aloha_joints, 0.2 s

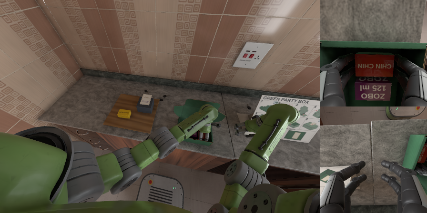R joints 32 -16 85 44 54 -134 -70, 473 -421 1023, 14 0 -99, 0 100 0, 35, tips 18 -26 147, 18 25 147, -18 26 146, -18 -25 146. L joints -43 25 45 19 38 -98 72, 478 -221 908, -1 -17 -98, -100 1 0, 89, tips 19 54 147, 18 -51 147, -18 -51 147, -18 53 146. Torso joints 791. Base. Head 12 52. Camera 107 12 1631, 60 12 -79, 20 -98 0
[-0.754, 0.432, 0.786, 0.325, 0.656, -1.713, 1.258, 0.71, 0.019, 0.054, 0.147, 0.018, -0.051, 0.147, -0.018, -0.051, 0.147, -0.018, 0.053, 0.146, 0.556, -0.277, 1.481, 0.765, 0.945, -2.346, -1.230, 0.28, 0.018, -0.026, 0.147, 0.018, 0.025, 0.147, -0.018, 0.026, 0.146, -0.018, -0.025, 0.146, 0.791, 0.000, 0.000, 0.000, 0.201, 0.909]

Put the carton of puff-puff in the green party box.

[-0.754, 0.410, 0.873, 0.318, 0.689, -1.789, 1.300, 0.71, 0.019, 0.053, 0.146, 0.018, -0.052, 0.147, -0.018, -0.052, 0.147, -0.018, 0.053, 0.147, 0.556, -0.278, 1.481, 0.766, 0.945, -2.346, -1.230, 0.28, 0.018, -0.025, 0.147, 0.018, 0.026, 0.146, -0.018, 0.026, 0.147, -0.018, -0.025, 0.146, 0.791, 0.000, 0.000, 0.000, 0.201, 0.910]
